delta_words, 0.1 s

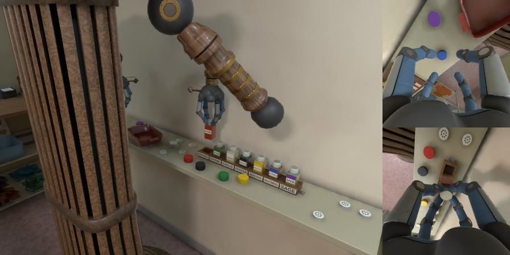R 98 462 1200, 0 100 -1, 92 1 39, 27, tips 0 -22 178, 23 0 179, 0 24 178, -24 0 178. L -444 497 1570, 1 100 0, 77 0 -64, 75, tips 0 47 179, 47 0 179, 0 -47 179, -47 0 179. Base. Camera 1531, 0 39 92, 100 -1 0

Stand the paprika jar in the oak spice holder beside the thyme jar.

R left 8 down 32 away 14 cw 7 close 15t500510494i482500490m501483491r516501491 L right 0t500500500i500500500m500500500r500500500 B500500500
